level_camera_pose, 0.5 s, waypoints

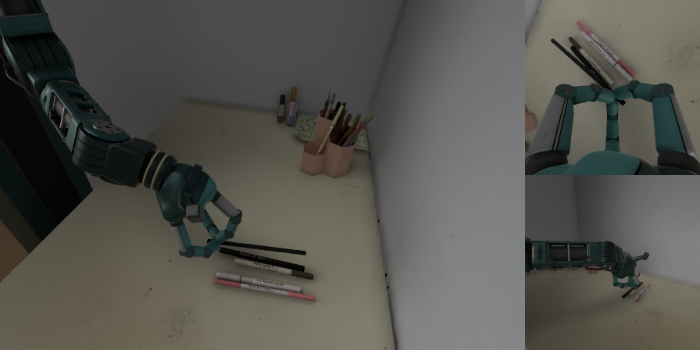R -55 411 300, 46 87 -17, -89 46 -2, 2, tips 0 -5 134, 10 6 137, -10 6 137. Camera 479, 3 64 77, 100 -5 0
R486603325546587483411546498002t500500500i500500500m500500500

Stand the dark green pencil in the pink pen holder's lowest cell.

R492591336550579465425519437000t500501500i491495493m509495493
